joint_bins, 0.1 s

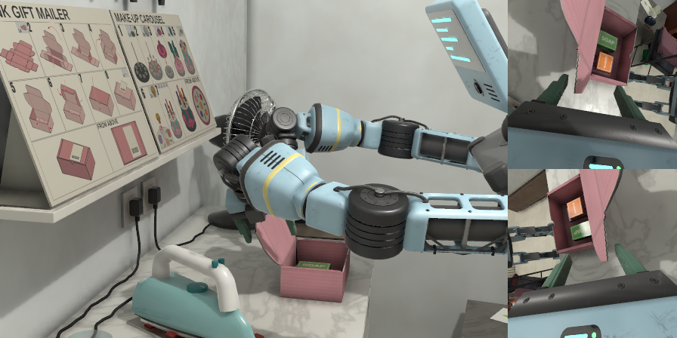R joints 129 32 -85 54 123 -96 -61, 632 -213 154, -21 53 -82, 97 0 -24, 80. L joints 123 17 -73 54 112 -92 -46, 630 63 154, -21 -53 -82, -97 0 24, 85. Torso joints 280. Base. Camera 388 1389 558, 20 -96 -20, -98 -21 1

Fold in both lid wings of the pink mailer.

128 128 128 128 128 128 128 93 128 128 128 128 128 128 128 105 128 128 128 128
